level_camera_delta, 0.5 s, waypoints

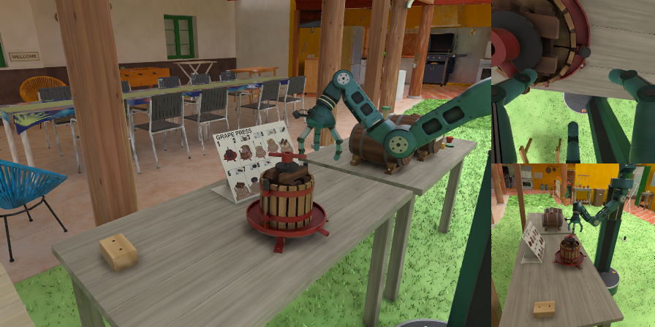R 241 349 1074, -1 100 0, 92 1 39, 112, tips 0 -64 152, 55 32 153, -55 32 153. Base. Camera 619, 0 34 94, 100 1 0

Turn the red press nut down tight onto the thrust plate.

R438501460499500499515t500491499i506503499m495503499 B500500500
